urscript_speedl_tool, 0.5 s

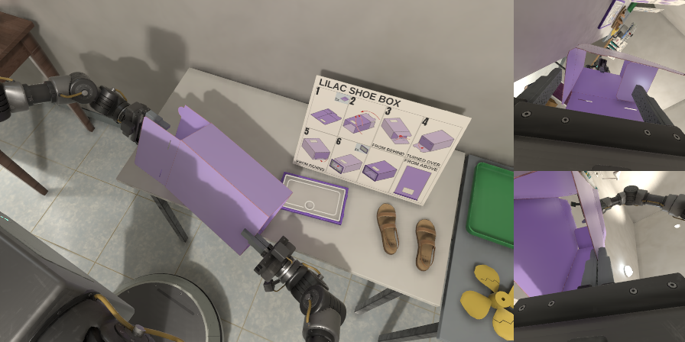R -35 896 292, -74 -17 65, -54 -41 -73, 0. L -297 907 585, 82 22 -54, 39 -89 23, 110. Base. Camera 1798, -1 88 47, 100 1 0

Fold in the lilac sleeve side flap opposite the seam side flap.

speedl(in_tool([0.000, 0.000, 0.000, 0.00, 0.00, 0.00]), a=5) # right
rq_move(255) # right
speedl(in_tool([-0.015, 0.074, 0.115, 0.00, 0.00, 0.00]), a=5) # left
rq_move(0) # left
set_base([0.000, 0.000, 0.000])
